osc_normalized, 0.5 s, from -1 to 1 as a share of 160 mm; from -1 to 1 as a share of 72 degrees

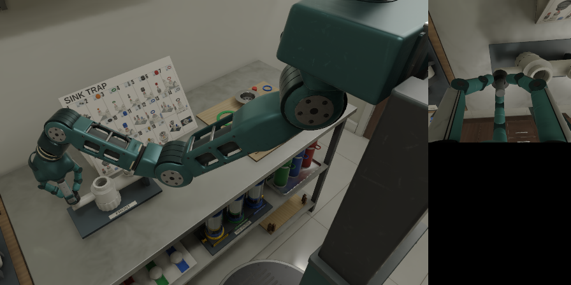R 490 410 132, 0 -1 -100, -55 -84 1, 30, tips 0 -22 152, 19 11 153, -22 13 155. Base. Camera -164 406 783, 58 -45 -68, -62 -78 -2

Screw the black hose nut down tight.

[-0.001, -0.002, 0.026, -0.003, 0.000, 0.733, 0.65, 0.000, 0.000, 0.000, -0.008, -0.002, -0.004, 0.024, -0.013, -0.013, 0.000, 0.000, 0.000]
